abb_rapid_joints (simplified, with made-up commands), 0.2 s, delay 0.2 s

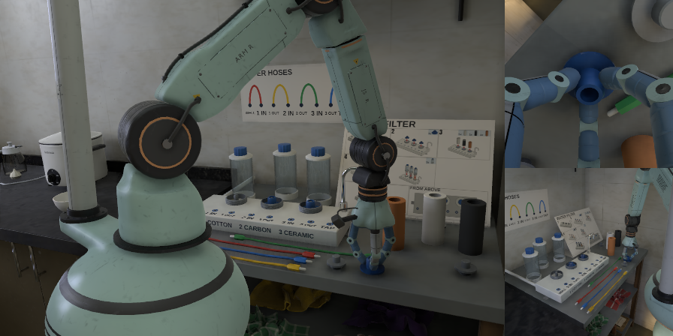R joints 21 42 116 5 17 -64, 402 -158 27, 1 0 -100, 78 62 1, 20, tips 0 -17 146, 16 9 146, -16 9 146. Torso joints 318. Base. Camera -372 -605 495, 66 70 -27, 71 -70 -6
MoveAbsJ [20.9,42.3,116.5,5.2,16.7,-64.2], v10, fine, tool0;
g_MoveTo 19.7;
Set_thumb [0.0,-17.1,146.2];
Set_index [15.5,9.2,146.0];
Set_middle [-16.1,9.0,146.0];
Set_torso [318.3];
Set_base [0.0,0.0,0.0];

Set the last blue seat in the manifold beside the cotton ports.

MoveAbsJ [14.4,33.6,120.0,2.8,21.6,-60.9], v300, fine, tool0;
g_MoveTo 5.0;
Set_thumb [0.0,-5.2,140.6];
Set_index [-0.3,0.5,137.5];
Set_middle [0.0,0.5,137.5];
Set_base [-0.2,-0.1,0.0];
